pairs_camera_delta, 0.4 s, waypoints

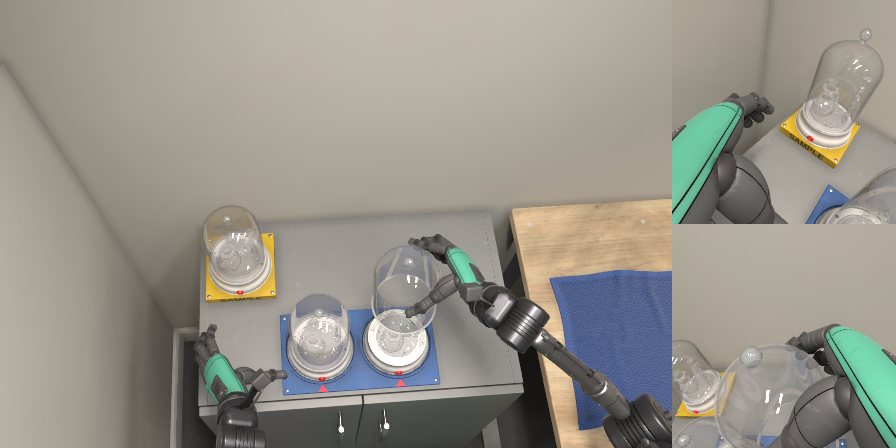R 132 88 1172, -74 20 64, 13 -89 43, 96, tips 16 -18 120, 22 108 123, 4 107 125, -13 102 122, -28 99 105. L -160 231 1264, 36 -24 90, 85 47 -22, 96, tips 15 31 112, 21 -124 112, 4 -124 114, -12 -125 110, -29 -120 89. Camera 1406, 1 -44 -90

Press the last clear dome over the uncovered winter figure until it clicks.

R: position x=+0 y=+23 z=-12 rotation rx=-0.4 ry=-1.0 rz=-1.7 thumb thumb_x=-2 thumb_y=+19 thumb_z=+4 index index_x=-2 index_y=-17 index_z=+5 middle middle_x=+1 middle_y=-8 middle_z=+1 ring ring_x=+1 ring_y=-3 ring_z=+1 little little_x=+0 little_y=+1 little_z=+0 | L: thumb thumb_x=+1 thumb_y=+1 thumb_z=+0 index index_x=+0 index_y=+0 index_z=+0 middle middle_x=+0 middle_y=+0 middle_z=-1 ring ring_x=+0 ring_y=+0 ring_z=+0 little little_x=+0 little_y=+0 little_z=+1
